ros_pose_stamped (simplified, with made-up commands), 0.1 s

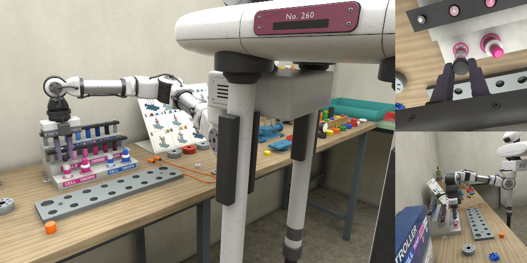R 734 243 956, 0 0 -100, -12 -99 0, 22. Base. Camera -190 576 1292, 67 -69 -28, -72 -69 0
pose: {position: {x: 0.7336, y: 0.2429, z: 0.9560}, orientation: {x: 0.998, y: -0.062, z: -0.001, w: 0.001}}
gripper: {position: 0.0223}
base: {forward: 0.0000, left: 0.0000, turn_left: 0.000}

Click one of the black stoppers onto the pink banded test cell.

pose: {position: {x: 0.7327, y: 0.2429, z: 0.9510}, orientation: {x: 0.998, y: -0.062, z: -0.001, w: 0.001}}
gripper: {position: 0.0000}
base: {forward: -0.0002, left: 0.0001, turn_left: 0.000}
